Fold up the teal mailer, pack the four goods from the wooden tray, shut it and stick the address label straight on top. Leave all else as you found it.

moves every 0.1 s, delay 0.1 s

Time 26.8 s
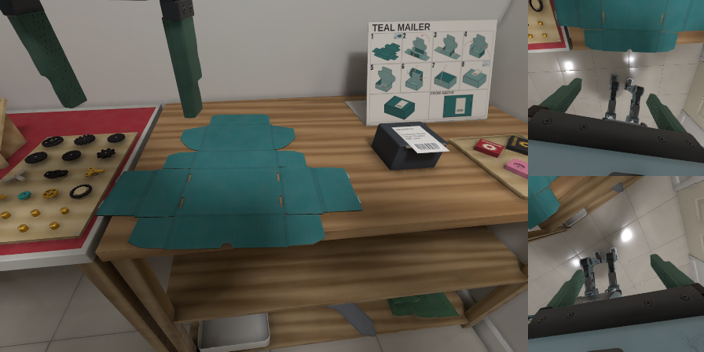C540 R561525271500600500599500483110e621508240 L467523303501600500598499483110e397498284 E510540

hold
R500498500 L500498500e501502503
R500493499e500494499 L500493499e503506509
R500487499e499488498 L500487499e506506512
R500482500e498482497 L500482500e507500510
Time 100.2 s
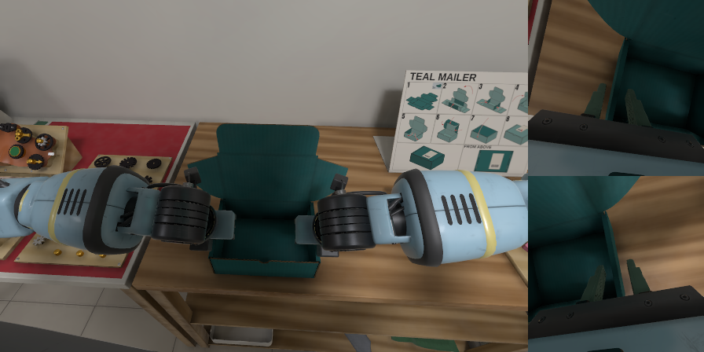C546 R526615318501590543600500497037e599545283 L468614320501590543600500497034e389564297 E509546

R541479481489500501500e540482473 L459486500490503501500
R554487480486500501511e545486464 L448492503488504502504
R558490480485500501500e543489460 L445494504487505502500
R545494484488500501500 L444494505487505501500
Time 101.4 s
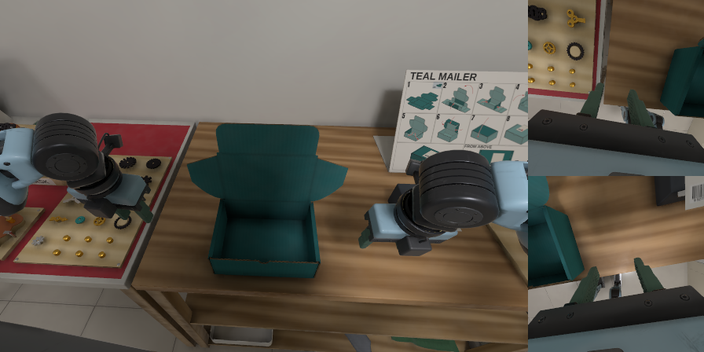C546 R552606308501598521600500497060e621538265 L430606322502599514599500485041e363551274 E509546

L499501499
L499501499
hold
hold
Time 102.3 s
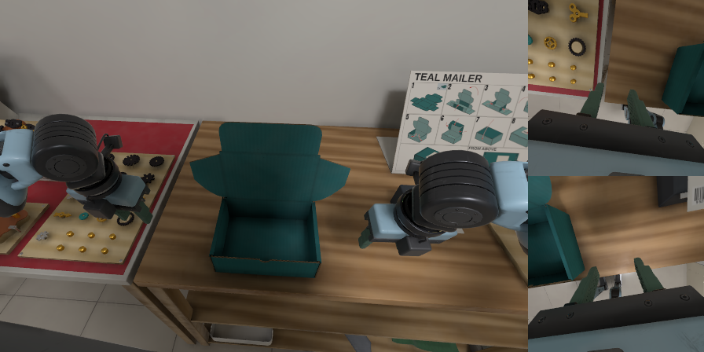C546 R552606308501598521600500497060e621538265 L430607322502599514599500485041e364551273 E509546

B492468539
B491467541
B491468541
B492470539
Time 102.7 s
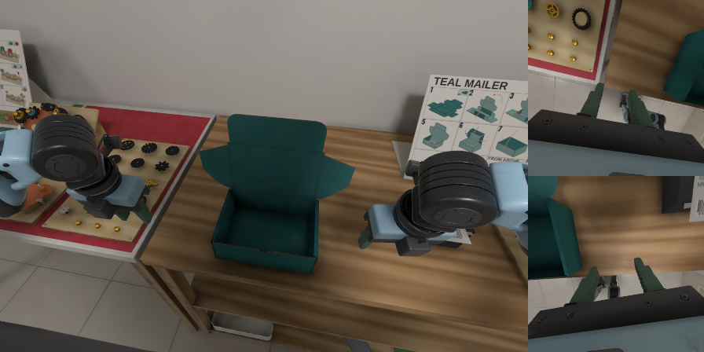C546 R551606308501598521600500497060e621538266 L430606322502599514599500485041e363551271 E509546

B494474533
B495480526
B497487516
B499495507
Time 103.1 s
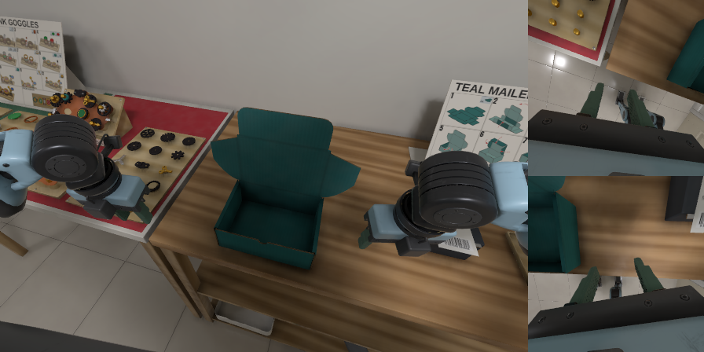C546 R551606308500598521600500497060e620538265 L430606322502599514599500485041e362551274 E509546

hold
hold
hold
hold
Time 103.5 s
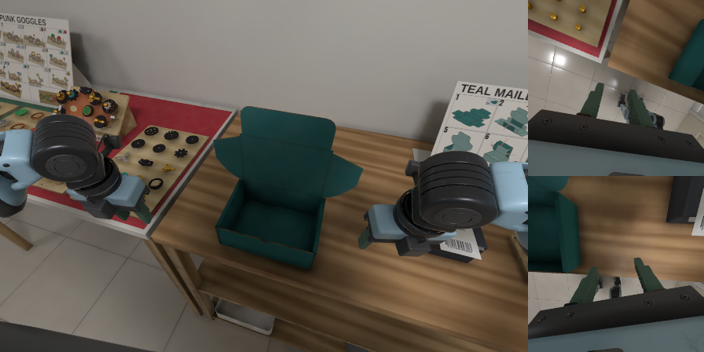C546 R552606308501598521600500497060e621538265 L430607322502599514599500485041e363551273 E509546

hold
hold
hold
E491498
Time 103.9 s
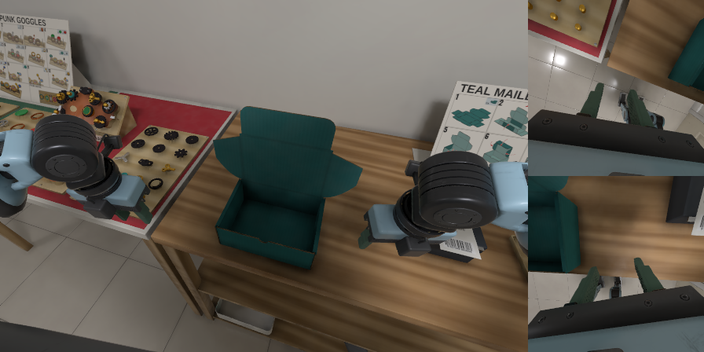C546 R551606308501598521600500497060e621538265 L430606322502599514599500485041e363551274 E509546

E467496
E434492
E406489
E394487
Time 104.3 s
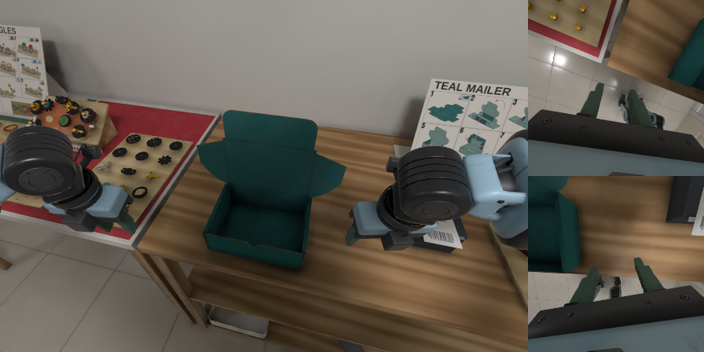C545 R542606314498598521600500508060e616538278 L420607314500599514600500496041e359551258 E503545

E403488
E431491
hold
hold
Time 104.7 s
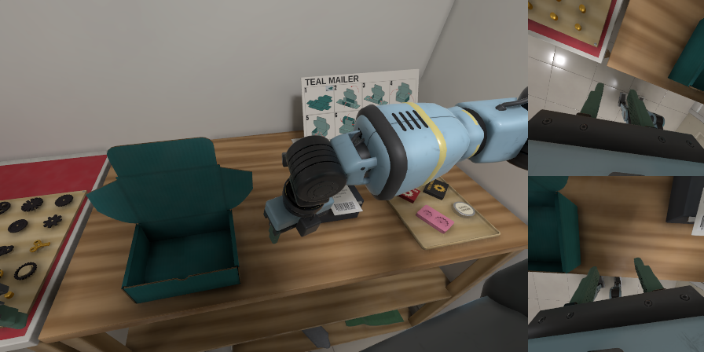C542 R505608324490598518588500547060e586539321 L393608275495599513593500537041e359552200 E479542

hold
hold
hold
hold
R525502509500510500505
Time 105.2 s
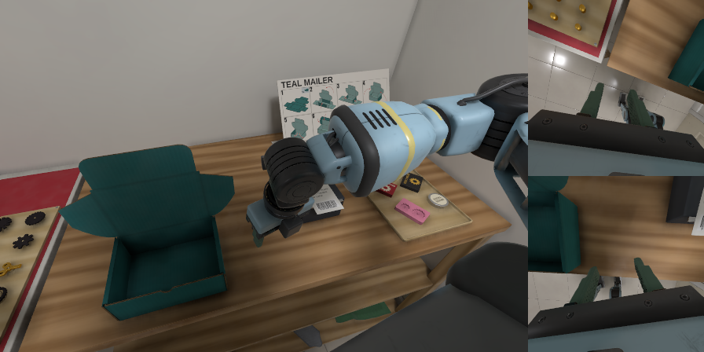C542 R500608324489598518585500552060e581540326 L391608270494599513591500542041e361552192 E476542

R550504519499519500510
R562505523499523500500
R561505522499523500505e548502474
R559505521499523499500e543500473
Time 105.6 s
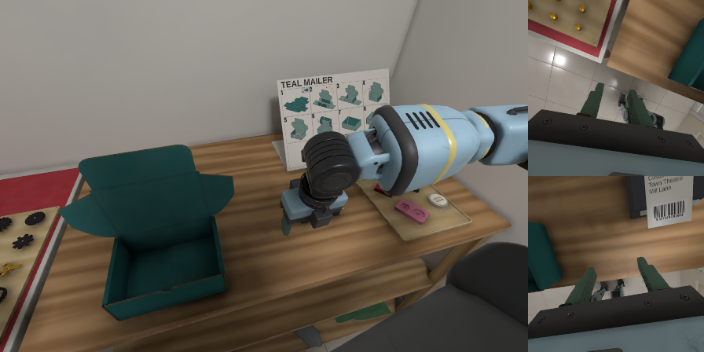C542 R519609332494598519596501528074e596542320 L390608269494599513591500542041e360552192 E476542

R558504522499523499505
R560505522499523499500
R560505522499523499505
R559505522500523500500
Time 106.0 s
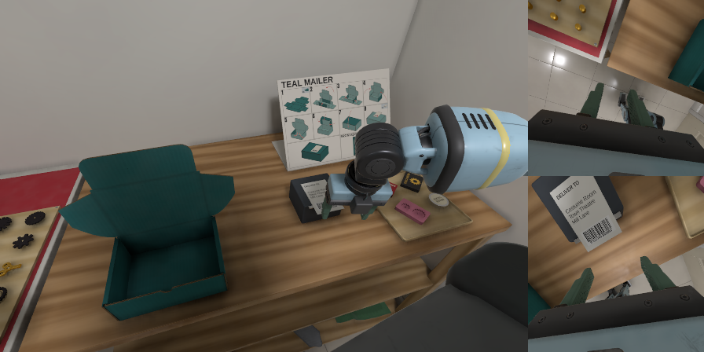C542 R545611342501598518600500494084e615543307 L391608269494599513591500542041e361552192 E476542

R558504522500523500504
R559504522499523500500
R559505523499523500505
R559505523500523500500
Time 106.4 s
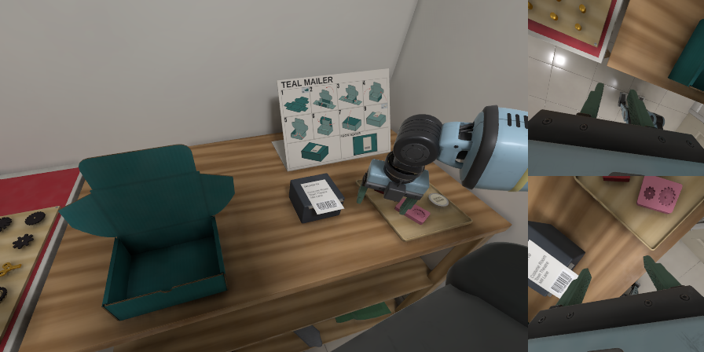C542 R570613352506599516592501460093e625545296 L391608269494599513591500542041e361552192 E476542

R558505522500523500505
R558504522499523500500
R554504520499521500500
R534503513500513499500
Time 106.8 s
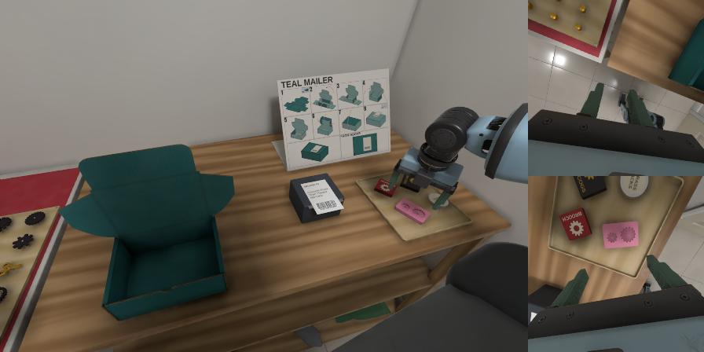C542 R595615362510599511573500432099e629546290 L391608269494599513591500542041e361552192 E476542

R512501505
hold
R499500499500500500500
hold
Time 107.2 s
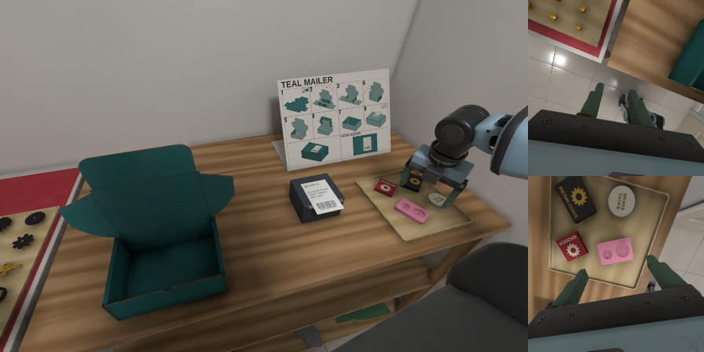C542 R600616364512599511568500427099e629546290 L391608269494599513591500542041e361552192 E476542

R500500500
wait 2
R500499500
R500499501
R500499501
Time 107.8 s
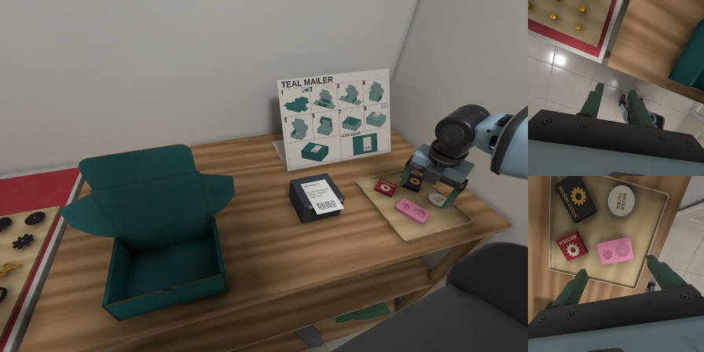C542 R600615364511599511568500426099e629546290 L391608269494599513591500542041e361552192 E476542

hold
hold
R503518503500502500500
R507536506500503500500
R506542506
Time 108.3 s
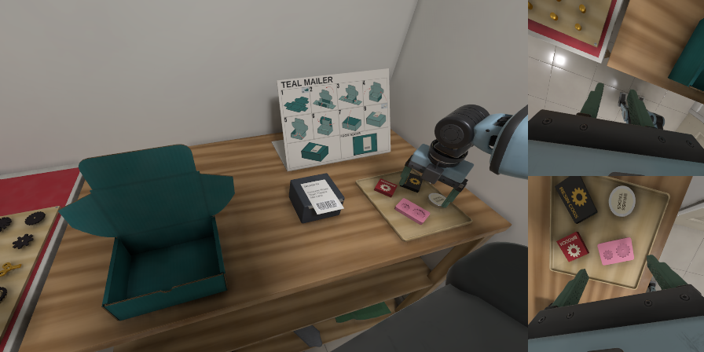C542 R601618365511599510567500426099e628546291 L391608270494599513591500542041e361552193 E476542

R504535504500501500500
R501526501
R500517500
R500509500
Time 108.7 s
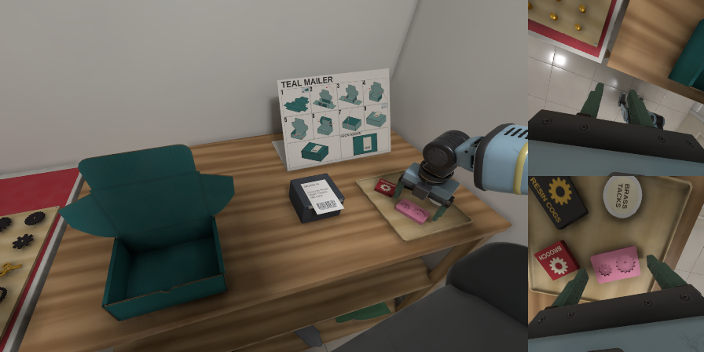C542 R603634366512599510565500424099e625549296 L391608269494599513591500542041e361552192 E476542

hold
hold
R500500499500500500497
hold
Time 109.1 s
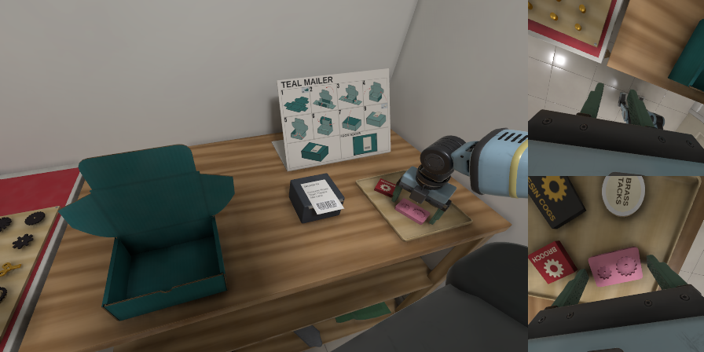C542 R603635366512599510565500424098e625549296 L391608269494599513591500542041e361552192 E476542

R500500500500500500497
hold
R500499500500500500497
hold
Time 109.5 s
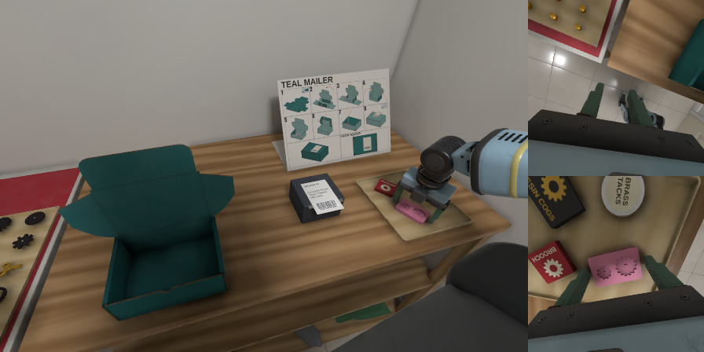C542 R603636366512599510565500424093e625549296 L391608269494599513591500542041e361552192 E476542

R500500500500500500497
hold
R500500500500500500497
hold
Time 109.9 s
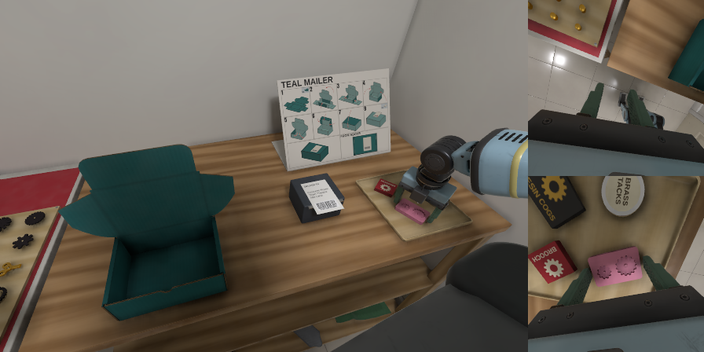C542 R603635366512599510565500424087e625549296 L391608269494599513591500542041e361552192 E476542

R500500500500500500497
hold
R500500500500500500497
hold
hold
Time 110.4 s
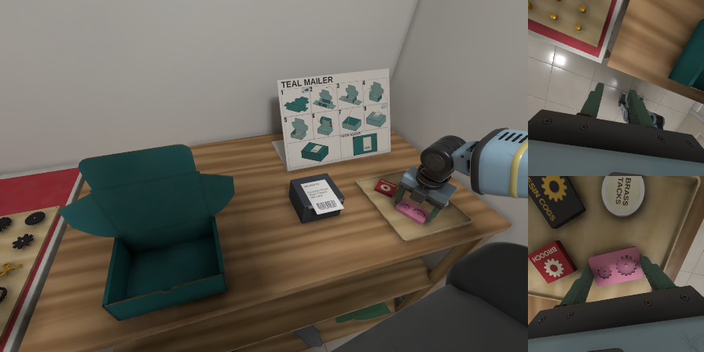C542 R603635366512599510565500424080e625549296 L391608269494599513591500542041e361552192 E476542

hold
R500484500
R499467499
R490461497501499500500
R479466492500497500500
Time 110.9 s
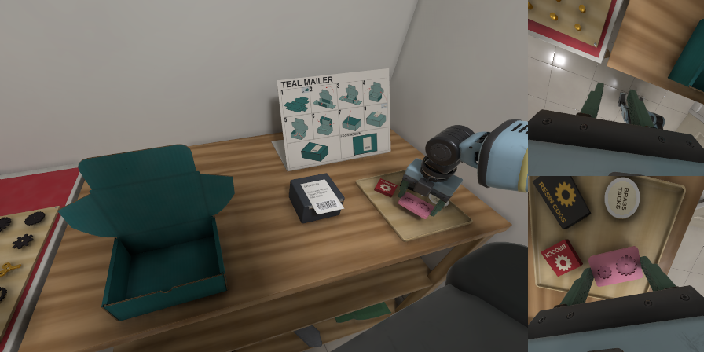C542 R602626366512599510565500424080e626548294 L391608269494599513591500542041e361552192 E476542

R463475486500493500500
R451484480500489500500
R444489477500488500500
R442490476499488500500e492496513
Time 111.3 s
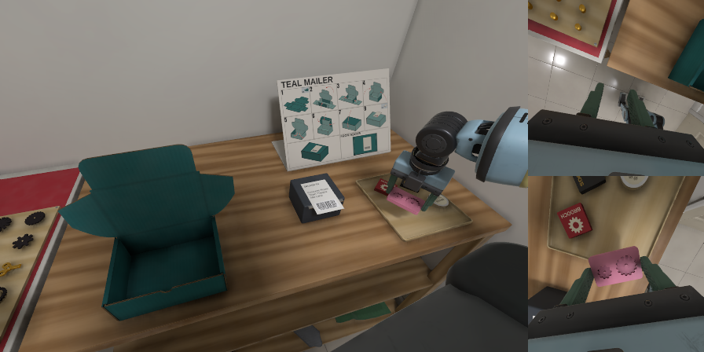C542 R585617359510599512574500433080e628547292 L391608269494599513591500542041e361552192 E476542

R442491477499489500500
R443491478500489500500
R443494478500488500500
R441494479500488501500
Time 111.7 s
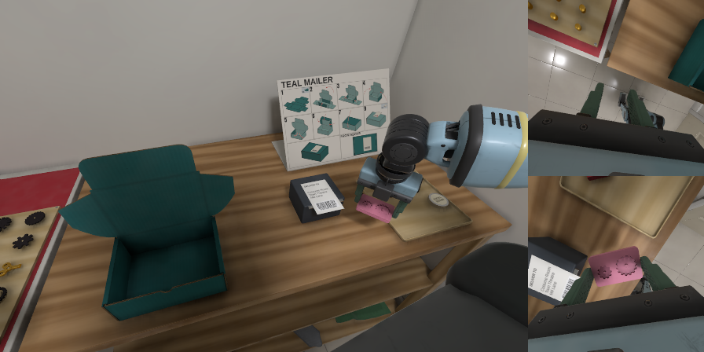C542 R558613347509599514586500448080e620546302 L391608269494599513591500542041e361552192 E476542

R440496481499489501500
R440498483499489501500e463498532
R440500484499489500500e458498532
R439500486500488500500e452498531
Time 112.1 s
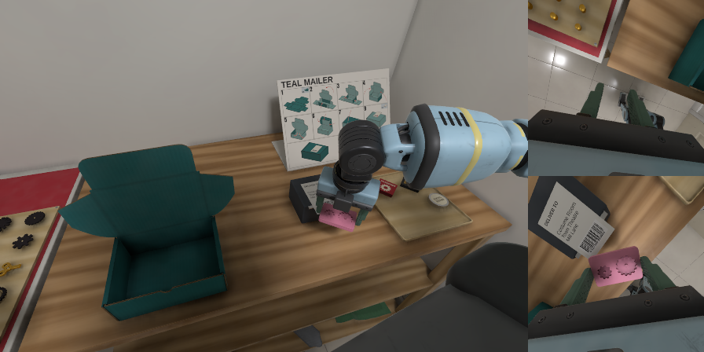C542 R533611339506599514593500463080e604545315 L391608269494599513591500542041e361552192 E476542

R438500488500488500500
R438500490500488501500
R439499491500489501500
R439500491500489500500e443501516
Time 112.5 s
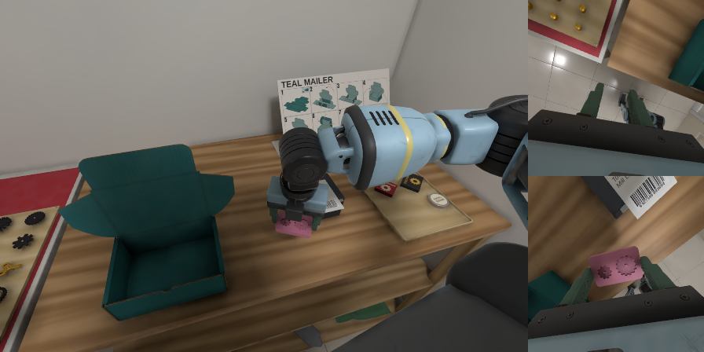C542 R506611334503599515598500480080e581546326 L391608269494599513591500542041e361552192 E476542

R438500491500488500500e442500512
R438500491500488501500e442500507
R438500491500488501500e443502502
R438499491500488501500e443502498
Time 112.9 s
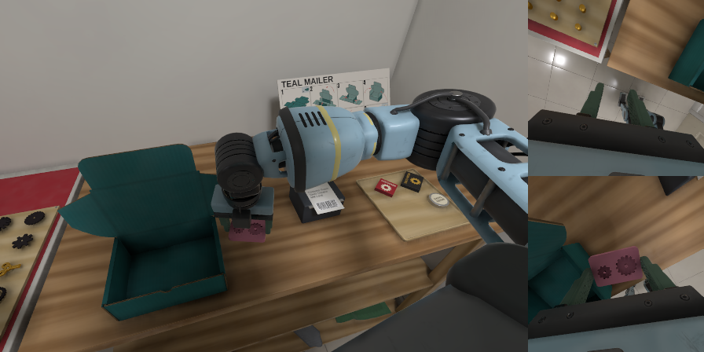C542 R483611330501599515600500495080e562546329 L391608269494599513591500542041e361552192 E476542

R439500490500489500500e442503493
R439500491500489500500e443503489
R439499491501488501500e444502485
R439501491501488501500e444504481
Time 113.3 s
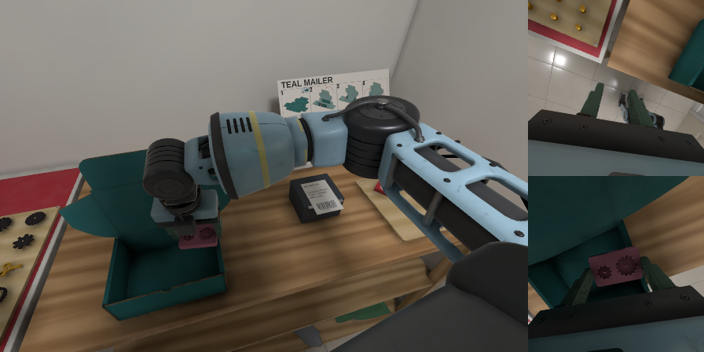C542 R456612326499599515599500512080e537547326 L391608270494599513591500542041e361552193 E476542

R439500491500489501500e445504476
R443500492500489500500e447504471
R464499495
hold
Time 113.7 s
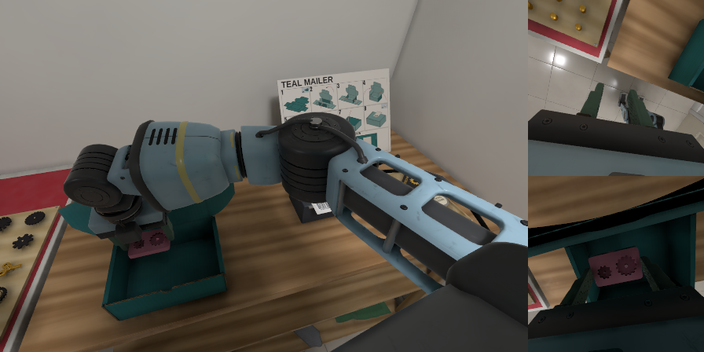C542 R432612322496599515596499528080e513549316 L391608270494599513591500542041e361552193 E476542

R501500502
R501500502500500501500
hold
R500503501
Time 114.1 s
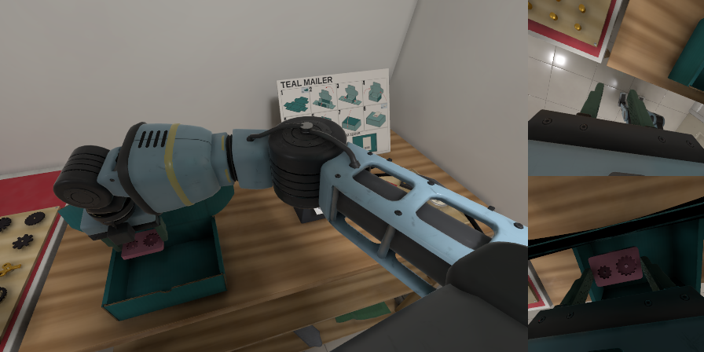C542 R431612322496599515596500528080e510549314 L391608269494599513591500542041e360552192 E476542

R499520509
R498539516
R498549513
R498546507
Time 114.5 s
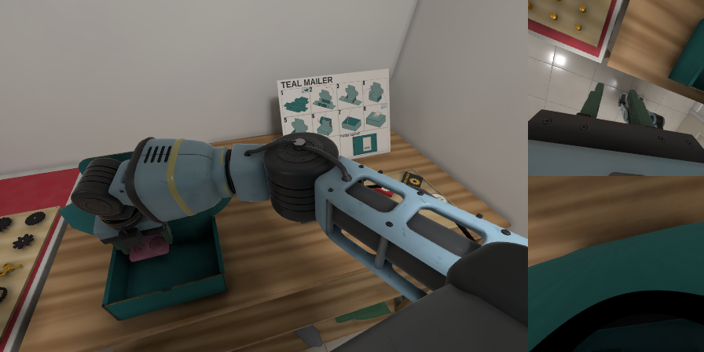C542 R430623326496599514596500528080e509555312 L391608269494599513591500542041e361552192 E476542

R499536502e494517491
R500524501501500500508e496510495
R500511500e498505498
hold
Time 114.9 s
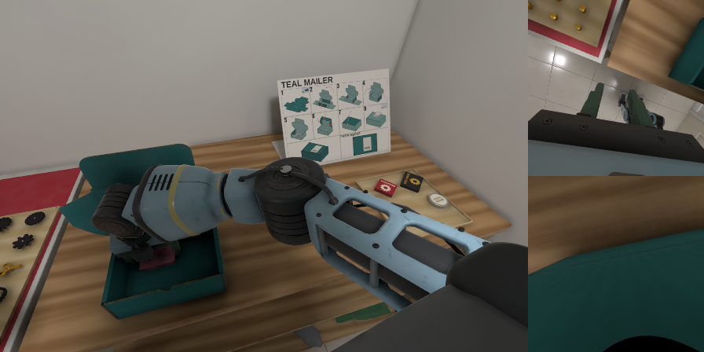C542 R430636327496599515596500528088e507562308 L391608269494599513591500542041e361552192 E476542

hold
hold
hold
hold
R500482500
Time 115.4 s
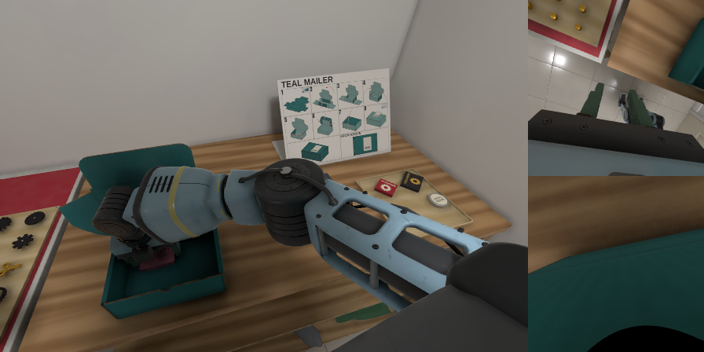C542 R430636327496599515596500528088e507563308 L391608269494599513591500542041e361552192 E476542

R500462500
R501448496
R506449492e511470513
R517462494500502500500e520475516
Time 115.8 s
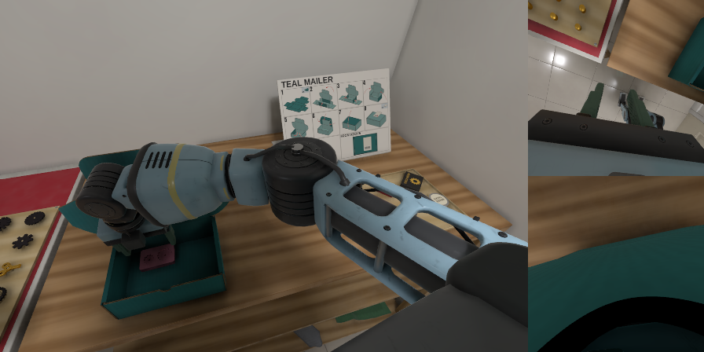C542 R430620326495599515596500528088e509556312 L391608269494599513591500542041e361552192 E476542

R531480499499505500500e531486520
R547494505499509500500e543493524
R558499508500511500497e554496525
R564500509500511500500e558497522
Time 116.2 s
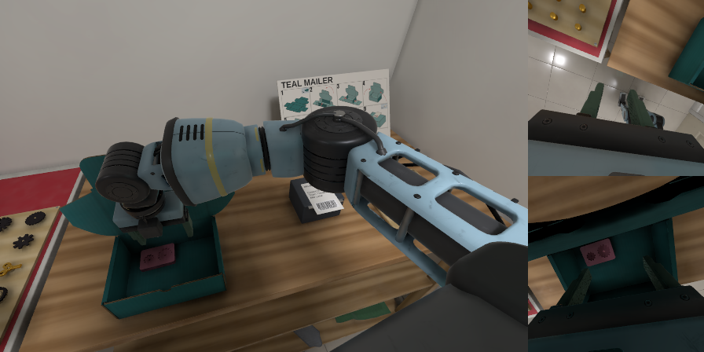C542 R449612327497599516598501517085e528548323 L391608270494599513591500542041e361552192 E476542

R565500509499511499500e559497517
R564501510499511499500e559497512
R564501510499512499500e559498507
R564501510500512500500e560498503
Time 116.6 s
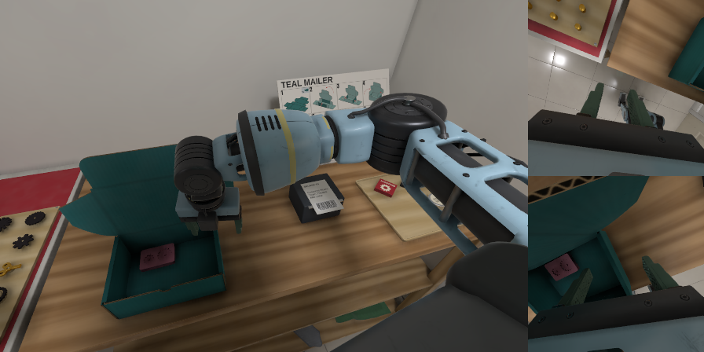C542 R473612331499599516600500503085e547547328 L391608269494599513591500542041e361552192 E476542

R564501509500511500497e560498498
R564501509499511499500e559498493
R564499510500511499500e559497488
R564501509500512499500e558499484
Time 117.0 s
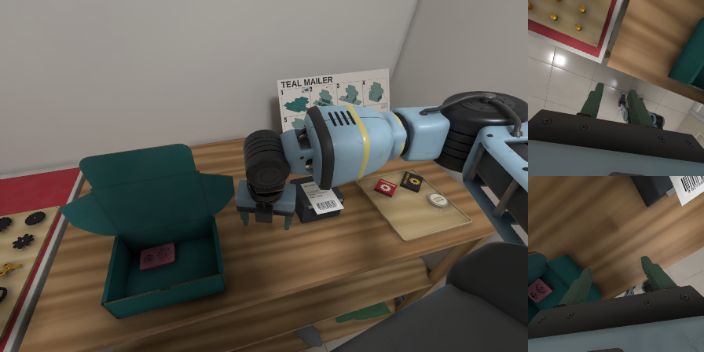C542 R504612336502599516599501484082e579546326 L390608270494599513591500542041e361552192 E476542

R564501509500512499500e556498480
R563500511500511500500
R562500513500511500497
R562500515499511499500
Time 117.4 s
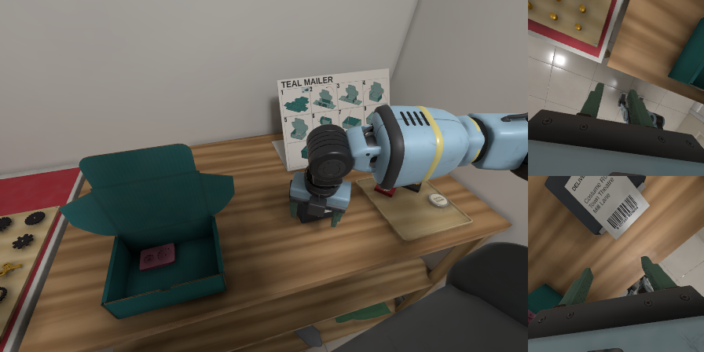C542 R528612340504599515595501470082e598546319 L391608269494599513591500542041e361552192 E476542

R562500517499511499500
R562501518500511500500
R561502519500511500500
R561502522500512499500
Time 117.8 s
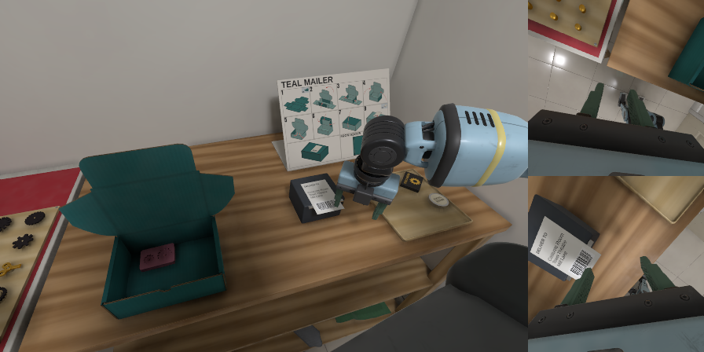C542 R554613347506599514589501454079e616546306 L391608269494599513591500542041e361552192 E476542

R560502523500512499497
R559503523500511499500
R559503523501511500500
R560503524501511500500
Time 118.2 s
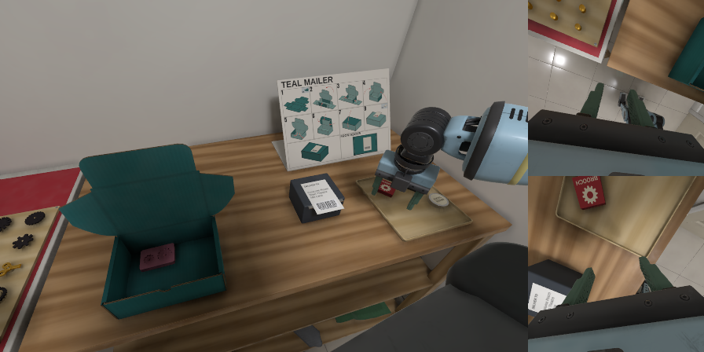C542 R579614358509599512580500440076e625546295 L391608269494599513591500542041e361552192 E476542

R560503524500511499500
R559503524500511499500
R559504523500511500497
R559503523501511500500e497499506
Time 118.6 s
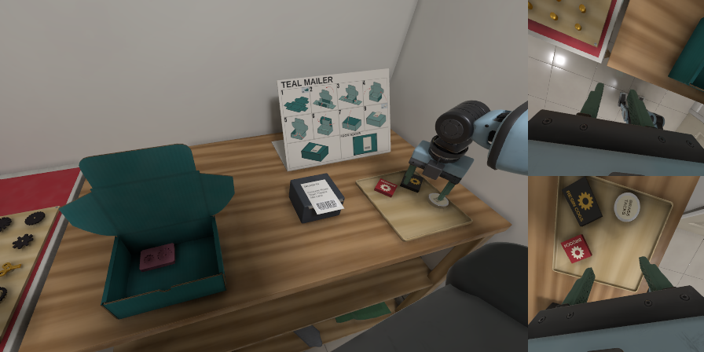C542 R608615369511599510567500426073e628547292 L391608269494599513591500542041e361552192 E476542

R555503522501511499500e493498511
R534501514
R511500505500502499500
R500499501
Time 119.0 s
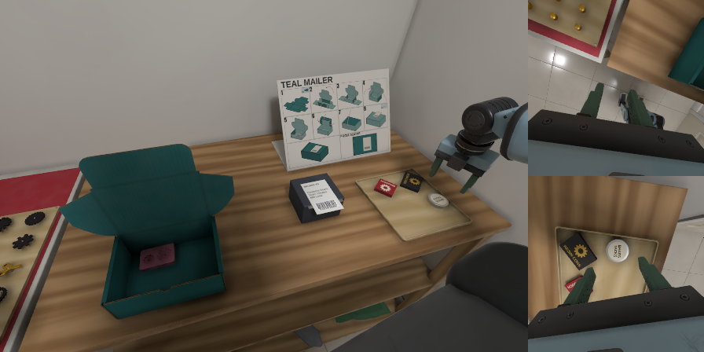C542 R623616376512599509560500420073e626546295 L391608269494599513591500542041e361552192 E476542

hold
hold
hold
R499501500
hold
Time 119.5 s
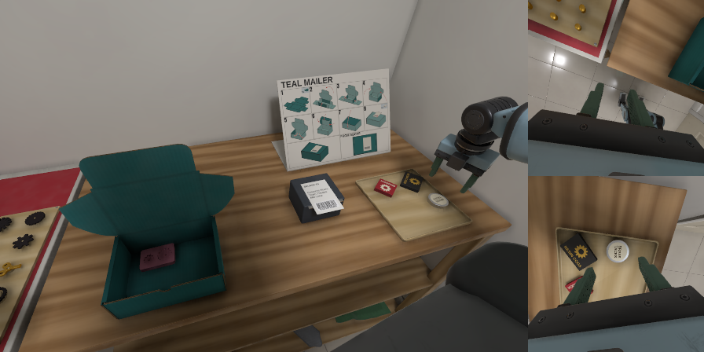C542 R623616376513599509560500420073e626546295 L391608270494599513591500542041e361552192 E476542

R500501500
hold
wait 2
R505518502500500500497
R509536504
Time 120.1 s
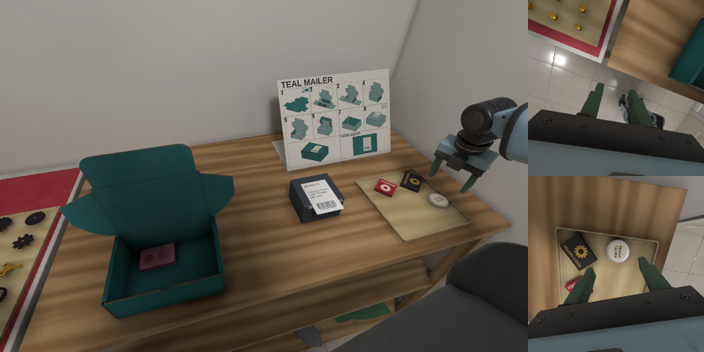C542 R623617376513599510560500420072e626546295 L391608270494599513591500542041e361552193 E476542

R509541503
R505534502
R502526501
R500518500
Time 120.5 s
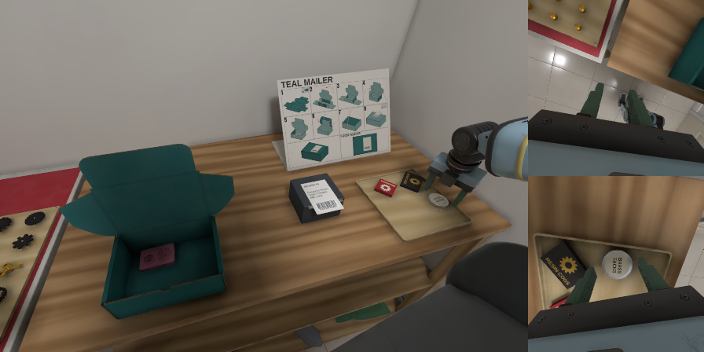C542 R626633377513599509559500420070e622550299 L391608269494599513591500542041e361552192 E476542

R501509500
hold
hold
R499500500500500500497
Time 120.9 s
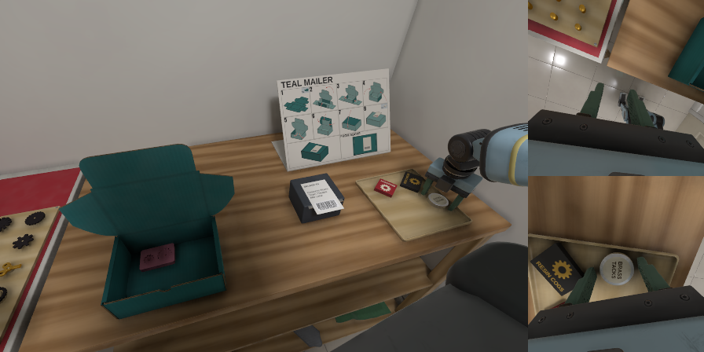C542 R626637377513599509559500420070e621552301 L391608270494599513591500542041e361552192 E476542

hold
R500500500500500500497
hold
R500500500500500500497
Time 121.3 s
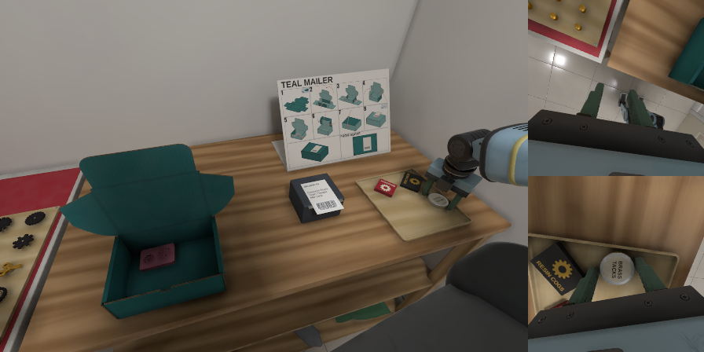C542 R626637377513599509559500420064e621552301 L391608270494599513591500542041e361552192 E476542

R500500500
R500500500500500500497
hold
R500500500500500500497
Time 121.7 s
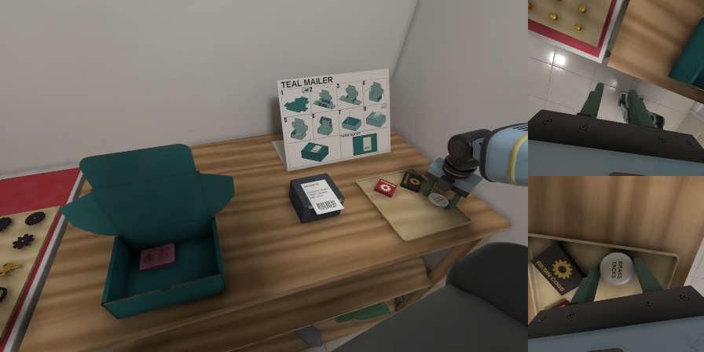C542 R626637377513599509559500420058e621552301 L391608270494599513591500542041e361552192 E476542

hold
R500500500500500500497
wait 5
R501499500
hold
hold
